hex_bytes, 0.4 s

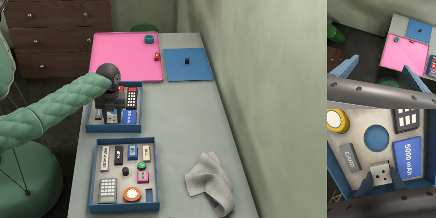R -184 936 1038, 0 100 0, 100 0 3, 41. L -330 488 1803, 43 90 6, 14 0 -99, 110. Base. Camera 966, 1 65 76, 100 -2 0

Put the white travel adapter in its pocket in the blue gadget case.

8018048008008008007DD803800804800800800000800800800
